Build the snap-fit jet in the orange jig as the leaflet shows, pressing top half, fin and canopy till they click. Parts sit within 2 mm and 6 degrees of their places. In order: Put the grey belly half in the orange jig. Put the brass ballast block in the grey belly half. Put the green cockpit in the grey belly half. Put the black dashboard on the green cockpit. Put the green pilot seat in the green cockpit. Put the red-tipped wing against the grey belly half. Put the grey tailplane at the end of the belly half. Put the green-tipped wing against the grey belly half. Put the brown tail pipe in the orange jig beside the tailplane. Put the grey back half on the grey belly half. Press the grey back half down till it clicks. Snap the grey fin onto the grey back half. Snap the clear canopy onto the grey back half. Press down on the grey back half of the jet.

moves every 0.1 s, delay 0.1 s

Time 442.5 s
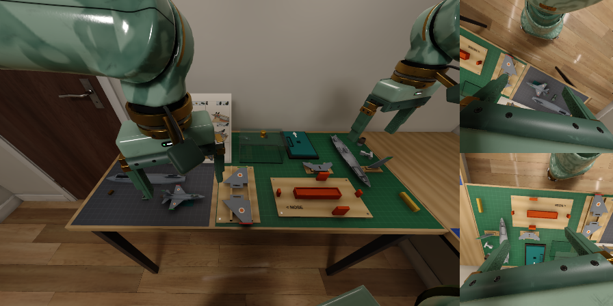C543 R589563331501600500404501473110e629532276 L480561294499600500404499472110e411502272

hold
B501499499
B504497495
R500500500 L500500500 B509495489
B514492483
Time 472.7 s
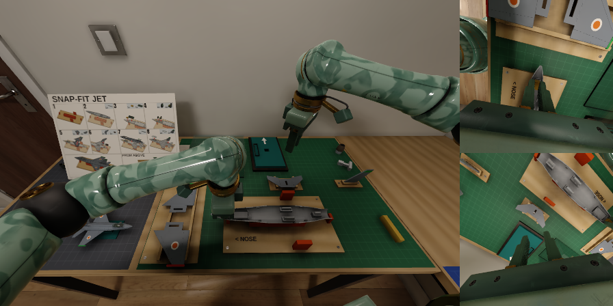C543 R547580340500600500436500423030e608537303 L496609304499600500500500600009e428564284

L500500500500500500508
L500499499
hold
L500496499
L500492500500500500519
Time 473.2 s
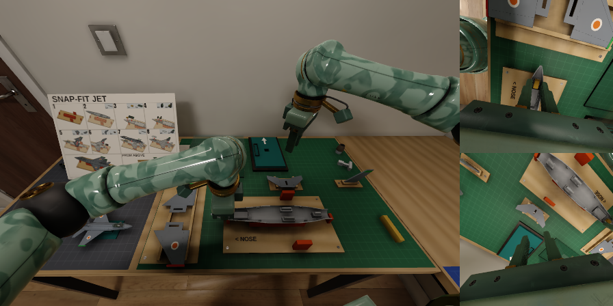C543 R547580340500600499436500423030e608537303 L496609304499600500500500600017e428564284

L496483499
L489475497
L476473493
L461477489
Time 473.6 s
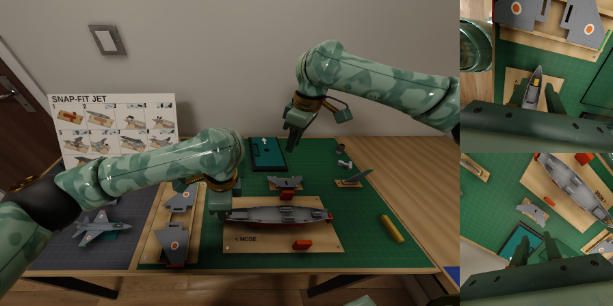C543 R547580340500600499436500423030e608537303 L493603304499600500500500600036e425559285

L449484486e452490485
L444490485e449497478
L444496485e450500473
L443498485e451500468
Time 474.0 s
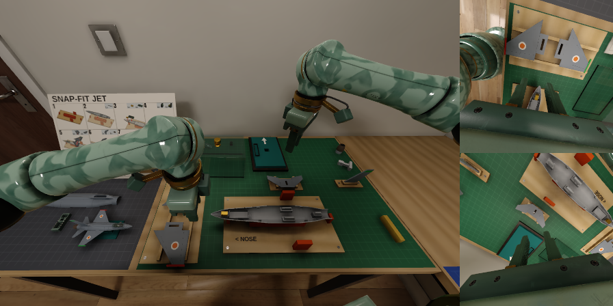C543 R547580340500600499436500423030e608537303 L475596299499600500500500600036e407554279

L443500486e454503464
L443501489
L442502492
L442502495500501501500
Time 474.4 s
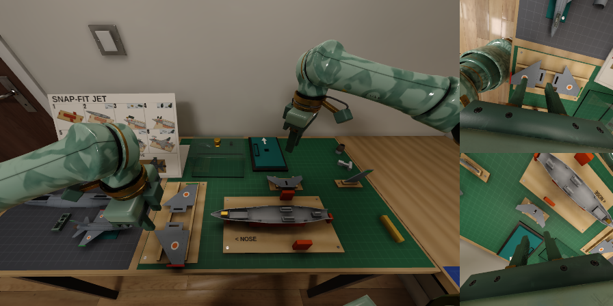C543 R547580340500600499436499423030e608537303 L451595294500600500500500600036e387555265

L443502497500507501500
L445502500500516501500e479509462
L449502503500524501500e485512467
L453503505500529501500
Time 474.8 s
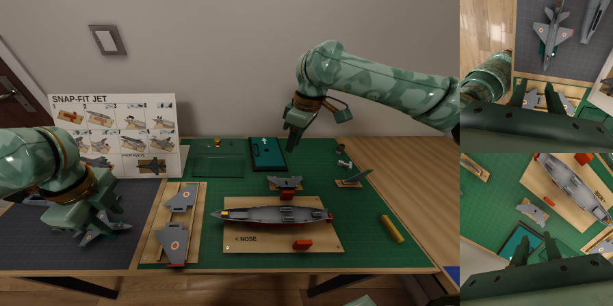C543 R547580340500600500436500423030e608537304 L426596293500600500515500599036e373558244

L455503506500532501500
L456503508501532501500
L456503509501533501500
L457504510500533501500
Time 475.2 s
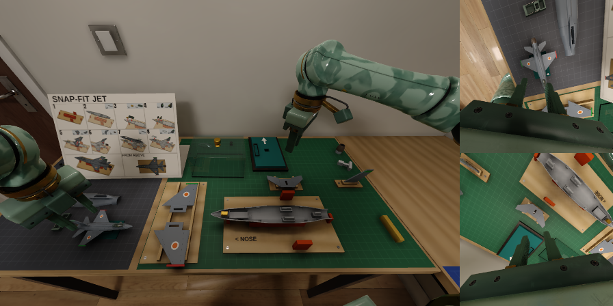C543 R547580340500600500436500423030e608537303 L409597296500600500552500585036e371561237

L458505511500532501500e503515495
L459507511500532500500
L459510511500532500500e504513499
L459512510501533501500e505512501
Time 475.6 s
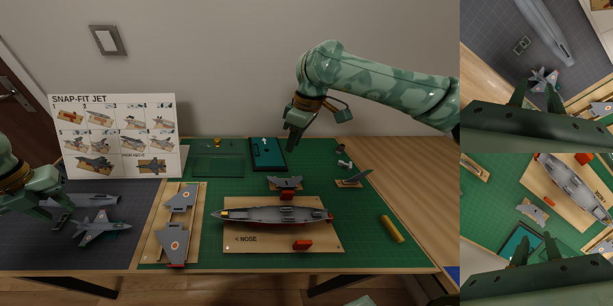C543 R547580340500600500436500423030e608537303 L391599300500600500585500553036e372567234

L465516509501530501500e506513502
L472521508500524501500e507514503
L481520506500516501500e507513502
L491516503501508501500
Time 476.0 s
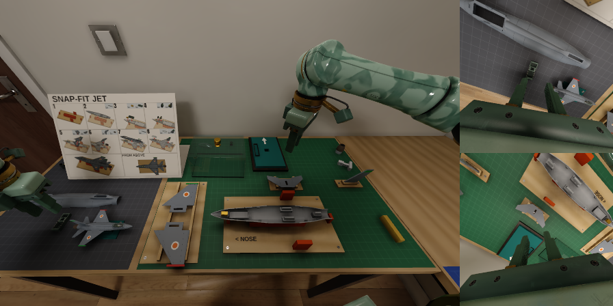C543 R547580340500600500436500423030e608537303 L376606304501600499599499514036e374572235

L498510501501503501500
hold
hold
L500500500
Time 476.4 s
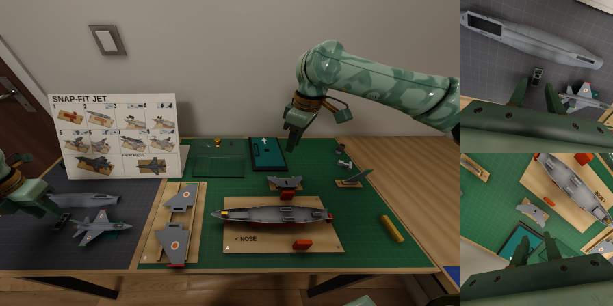C543 R547580340500600500436500423030e608537304 L374611305500600500600500506036e376575235

hold
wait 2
L501502498
L501507497499500500500
L501513497
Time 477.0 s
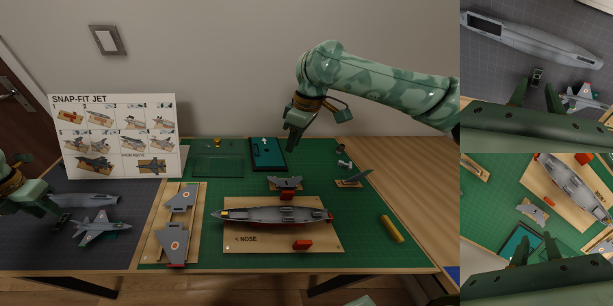C543 R547580340500600499436500423030e608537303 L374611304500600500600500506036e376575235

L501518498499501500500
L501519498
L500516499
L500511500
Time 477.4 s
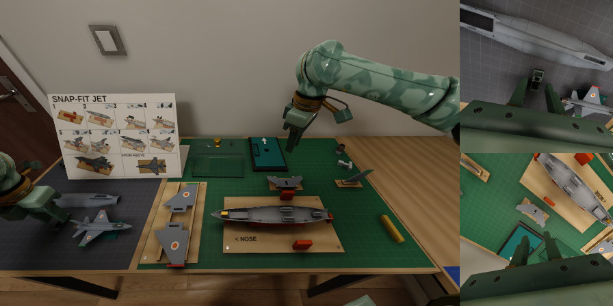C543 R547580340500600499436500423030e608537303 L374618304500600498600500506036e377579234

L500505500
L500502499
hold
hold
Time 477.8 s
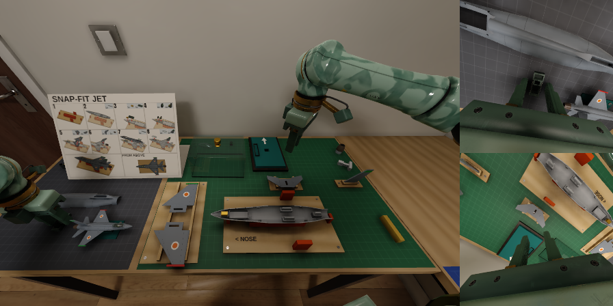C543 R547580340500600500436500423030e608537303 L374621304500600498600500505036e378581233

L500499500500500500480
hold
hold
hold
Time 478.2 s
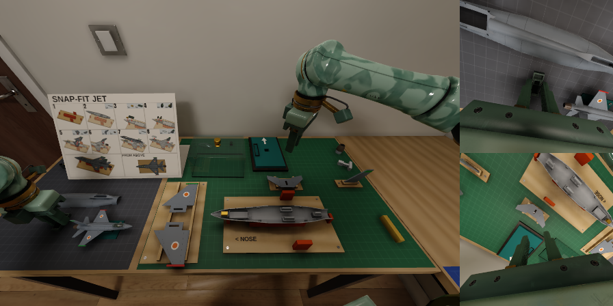C543 R547580340500600500436500423030e608537303 L374621304500600498600500505020e378581234

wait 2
L500495500
L500489499
L500478499
L502470499
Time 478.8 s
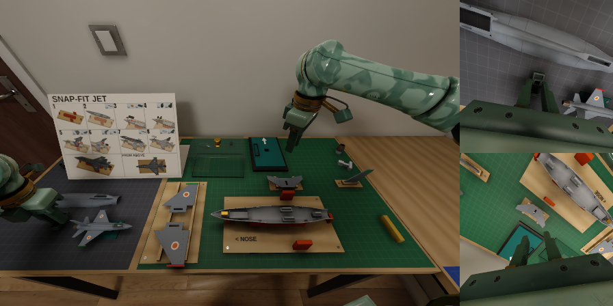C543 R547580340500600499436500423030e608537303 L374619303500600498600500505020e378579234

L510463500
L520462500
L534467500
L546474499
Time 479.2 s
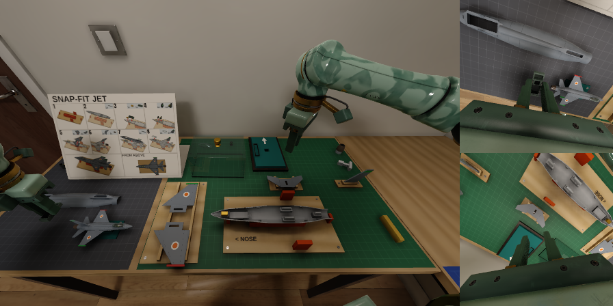C543 R547580340500600500436500423030e608537304 L382602304499600499600501506020e373569236

L552481499
L554485500
L555488500
L556491500500499499500
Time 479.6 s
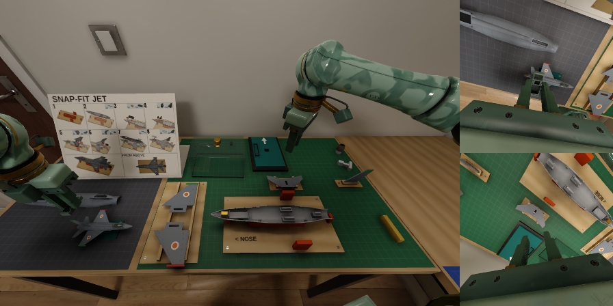C543 R547580340500600499436500423030e608537303 L401596304499600499600501506020e373564240

L556493500500494499500
L556493500500487499500
L556494500500480499500
L557495499500475499500
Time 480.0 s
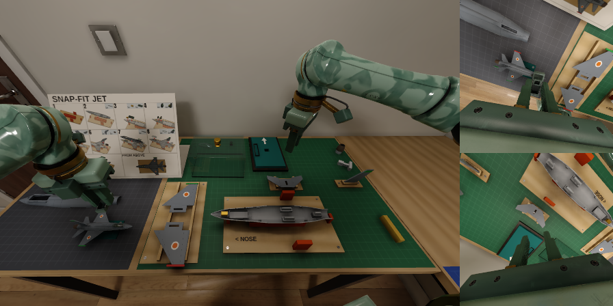C543 R547580340500600500436500423030e608537303 L427593304499600499597501523020e379558254

L556496500500474499500
L556496500500473499500
L556497500500472499500
L556498500500472499500
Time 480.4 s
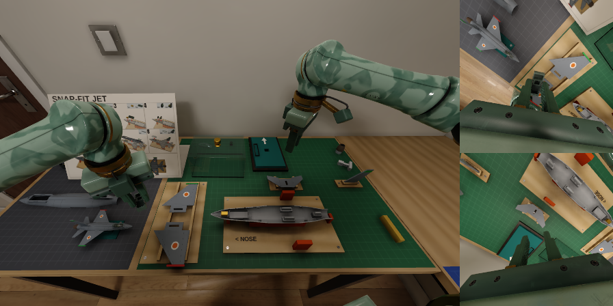C543 R547580340500600500436500423030e608537303 L450592304499600499581501558020e389551267

L556499500500473499500e535490530
L556500500500473499500
L556501500500473499500
L556502500500472499500
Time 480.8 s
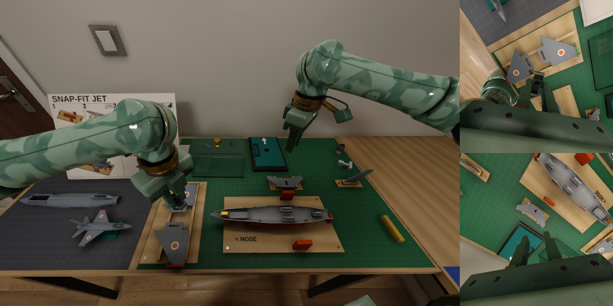C543 R547580340500600499436500423030e608537303 L470592304500600499557501582020e401547277

L556504500500472499500
L555506500501473499500e547495517
L554512500501474499500
L549517500500476499500
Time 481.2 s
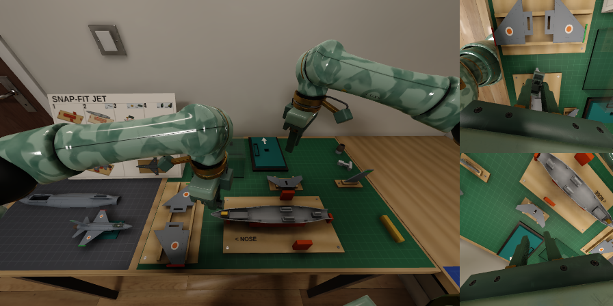C543 R547580340500600500436500423030e608537303 L492594304500600500521501598020e420542285

L537523500500483499500
L524526501500491499500
L511522500501496499500
L503514500
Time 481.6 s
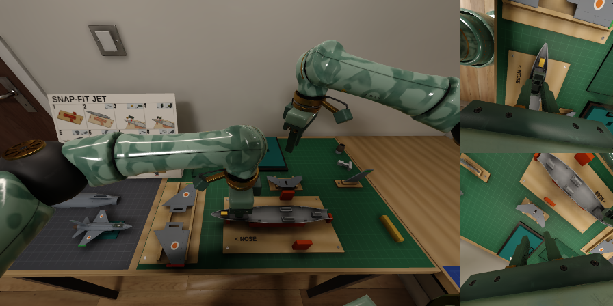C543 R546580340500600499436500423030e607537303 L506604304500600499500501600020e435546288

L500507500
hold
L500500500
hold
hold
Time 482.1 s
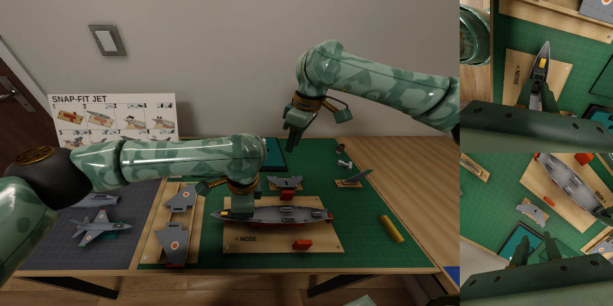C543 R547580340500600500436500423030e608537303 L506607304500600500500500600020e435548288

hold
L499501500499501501500
L499502501
L499503501
L500504500
L500505499
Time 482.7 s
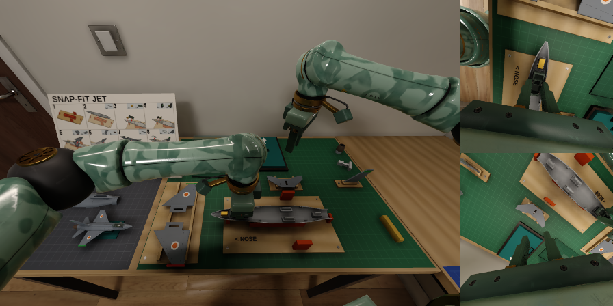C543 R547580340500600499436500423030e608537303 L506608305499600499500501600020e436549288

L500504499
L500504499
L500503500
L500502500
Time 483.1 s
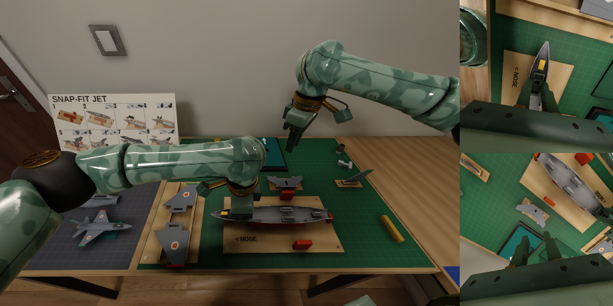C543 R547580340500600499436500423030e608537303 L506610305499600499500501600020e436550288

hold
hold
L500500500
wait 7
L500500500500500500510
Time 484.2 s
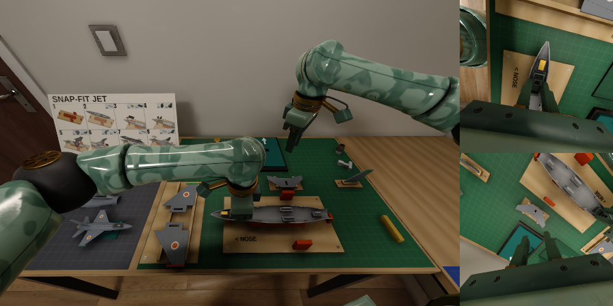C543 R547580340500600500436500423030e608537304 L506610305499600499501501600020e436551288

L500500500500500500509
L500499499
L500495499
L499489499
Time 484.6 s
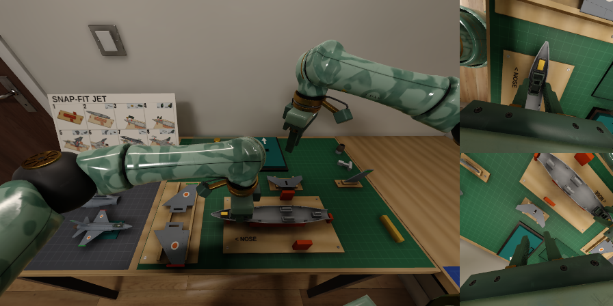C543 R547580340500600499436500423030e608537303 L506610305499600499501501600029e436550288

L494480500
L486474502501501501500
L470474505501504502500
L456480508500507504500
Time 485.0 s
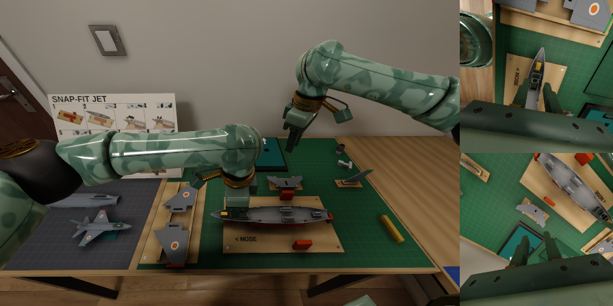C543 R547580340500600500436500423030e608537303 L502601305499600500502500600029e433545288

L447486510500510505500
L444491510500512505500
L443495510501513506500e459501486
L442497510501513506500e462504485
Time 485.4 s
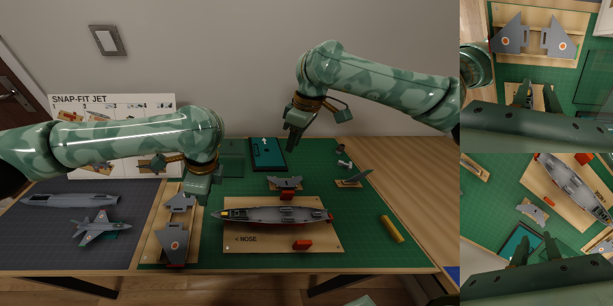C543 R547580340500600499436500423030e608537303 L477596310492600502519500598029e414540283

L441499510501513507500e462505482
L441500510502513506500
L442501508502513506500
L442503506502513506500
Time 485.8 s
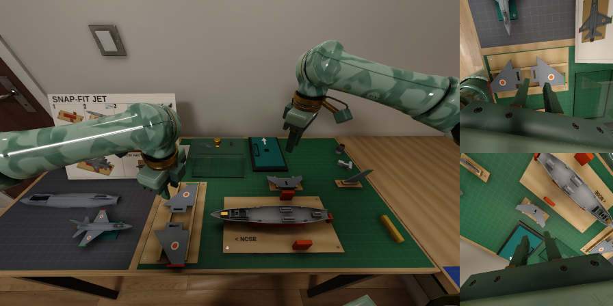C543 R546581340500600500436500423030e608537303 L456596314486599505535500594029e402542278

L442503504503513506500
L442504503503513506500
L443504501503512506500
L443505500504513506500e471518464
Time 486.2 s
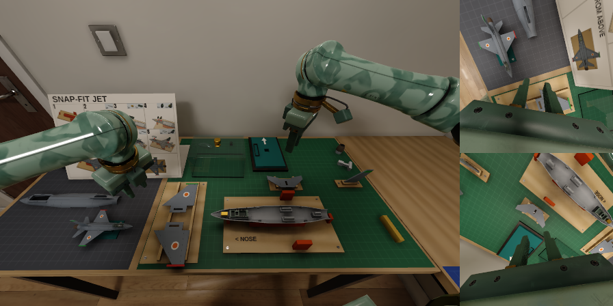C543 R547581340500600499436500423030e608537303 L429598316479597513554500584029e384548263

L443505499504513505500e473520461
L443506498504513505500
L443506497504513505500
L444506496504513505500
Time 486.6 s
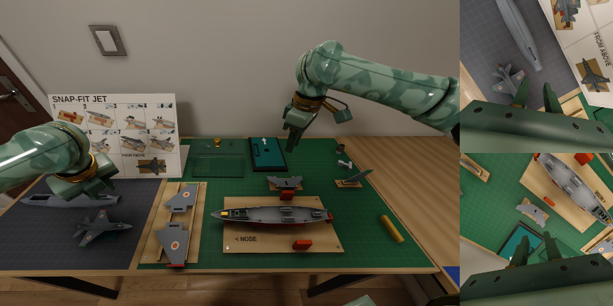C543 R547581340500600499436500423030e608537303 L408600315476595521567500574029e376554250

L445506496505513504500
L444507495505513504500
L445508494505513504500
L445508494505513504500
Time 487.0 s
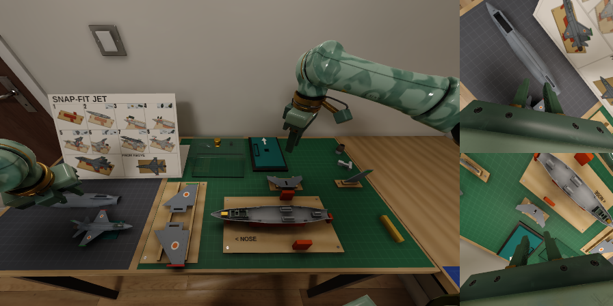C543 R547581340500600499436500423030e608537304 L385603314476592531579500561029e369557233

L447507493505512504500
L450507493504510503500
L459506494503507502500
L468505495502504501500
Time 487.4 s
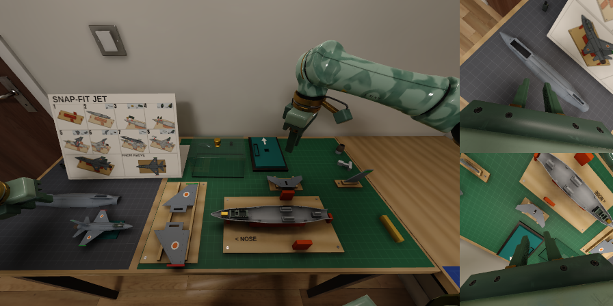C543 R547581341500600500436500423030e608537304 L363607311479589540588500548029e365555218

L475504495501502501500
L480503496
L489501497
L497500499
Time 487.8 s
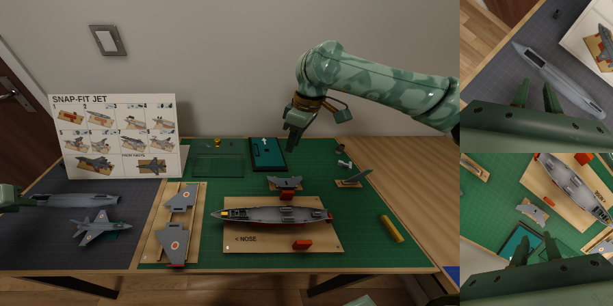C543 R547581341500600500436500423030e608537304 L353608309479588542589500545029e365554214

hold
hold
hold
B502502500
B507506500
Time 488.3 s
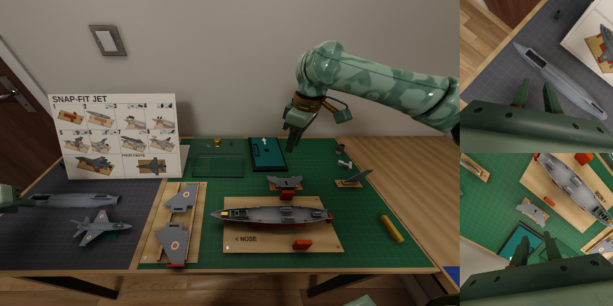C543 R547581340500600500436500423030e608537304 L353608309479588542589500545029e365554214

B511510499
B515513499
B519516498
B522519498
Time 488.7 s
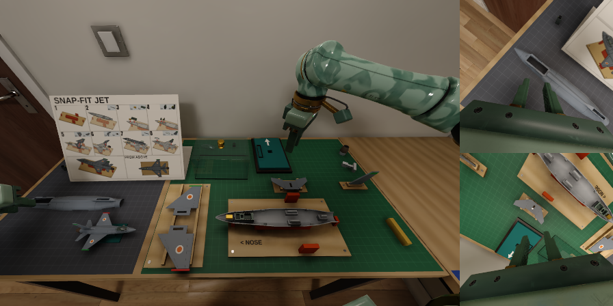C543 R547581340500600500436500423030e608537303 L353608309479588542589500545029e365554214

B524521498
B524521499
B525522499
B524521498
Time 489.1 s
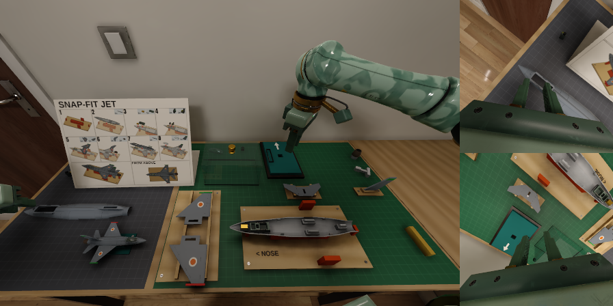C543 R547581340500600499436500423030e606537304 L353608309479588542589500545029e364554215

B524521498
B521519498
B519516499
B515513499
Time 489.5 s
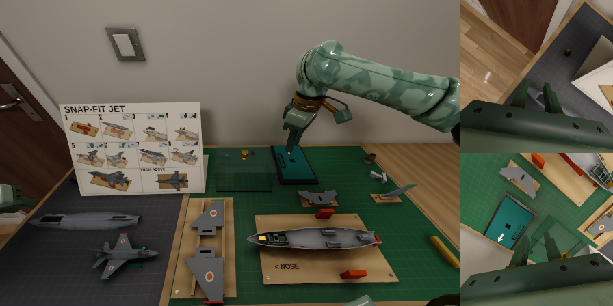C543 R547581340500600499436500423030e608537303 L353608309479588542589500545029e365554214

B511509499
B506506499
hold
hold
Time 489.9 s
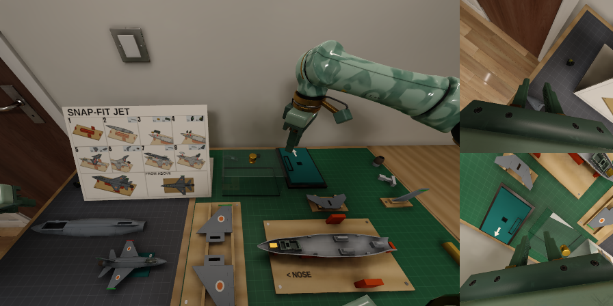C543 R547581340500600499436500423030e608537303 L353608309479588542589500545029e365554214

hold
hold
hold
hold
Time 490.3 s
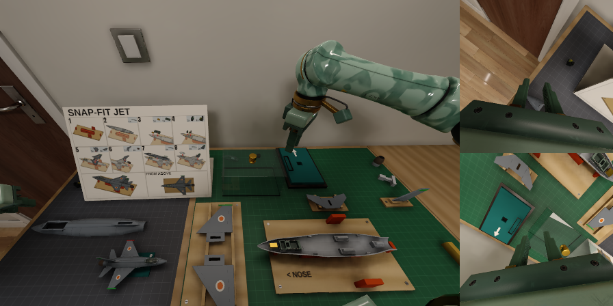C543 R547581340500600499436500423030e608537303 L353608309479588542589500545029e365554214

R499500504
R496502510500502500500
R492505519500508500500
R488507527500514500500
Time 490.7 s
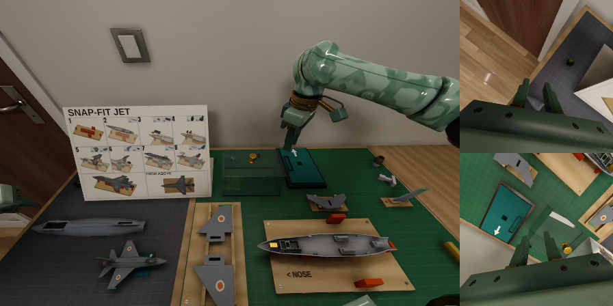C543 R545582345500600499432500426030e605537306 L353608309479588542589500545029e365554214

R483509537500520500500
R479512544501525500500
R479519545501528500500
R480525543501529500500
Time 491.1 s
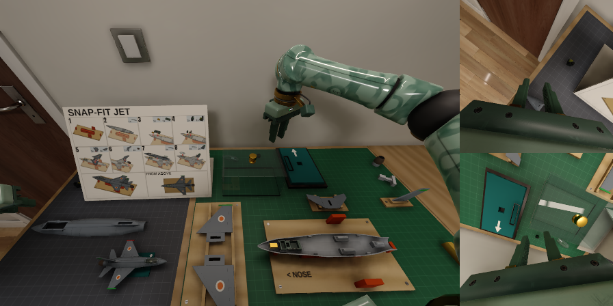C543 R538586359500600499415500448030e595538312 L353608309479588542589500545029e365554214

R484534535501529500500
R487541527501528500500
R492541517501524501500
R496536509501518501500
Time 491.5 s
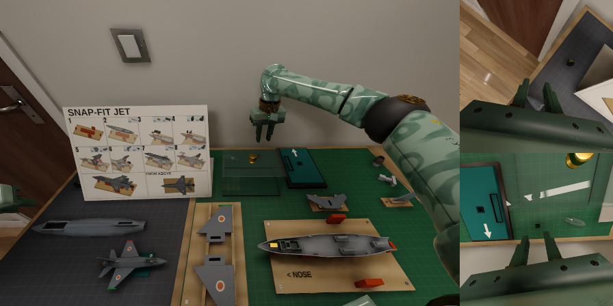C543 R532601373500600499401500485030e580543318 L353608309479588542589500545029e365554214

R499526503501510500500
R500516501501504500500
R500507500
R500503499501501500500
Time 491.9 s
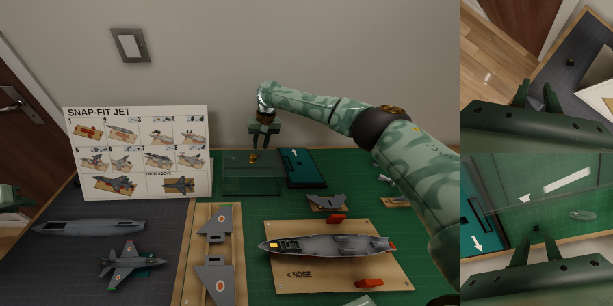C543 R532610374500600499400500498030e577549318 L353608309479588542589500545029e365554214

hold
hold
hold
R501502500
R501507500
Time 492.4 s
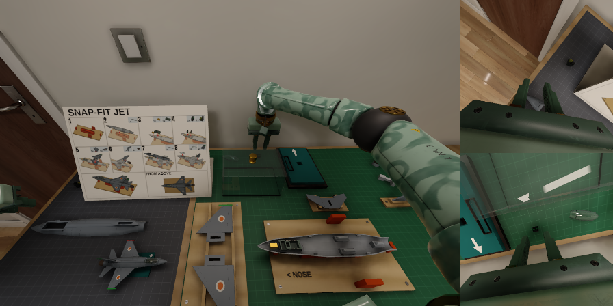C543 R531611374500600500400500499030e577549318 L353608309479588542589500545029e365554214

R501514499
R500518499500500499500
R500518499
R500515499
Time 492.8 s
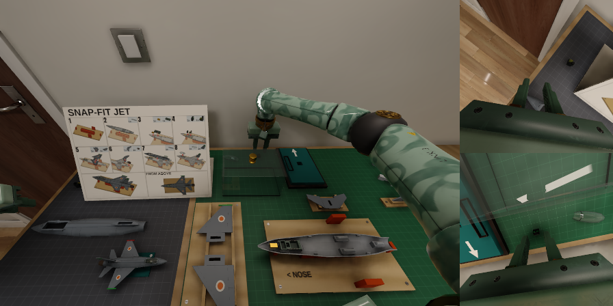C543 R532617374501600500400501499030e576553318 L353608309479588542589500545029e365554214

R501511499
R501505500
R500501500
hold
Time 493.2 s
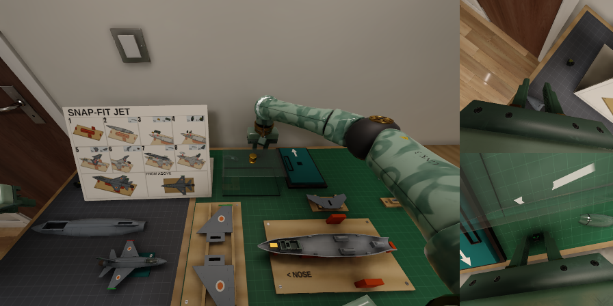C543 R532621374501600500400501499030e576554318 L353608309479588542589500545029e365554214

R500500499500500500480
hold
hold
hold
